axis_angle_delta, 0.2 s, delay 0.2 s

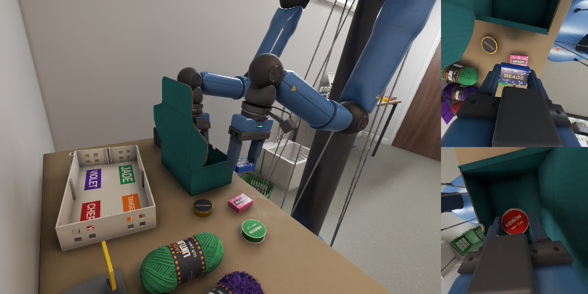R 534 10 77, -6 27 -96, 98 19 -1, 55. L 475 192 129, 11 -1 -99, -98 -19 -10, 59. Camera 743 599 386, -41 -82 -41, -91 40 10

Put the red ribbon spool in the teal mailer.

right position: 0.0 -0.1 -5.0; rotation: 0.30 -0.95 0.02 0.5; gripper: 5.3
left position: 0.0 0.0 0.0; gripper: 5.7
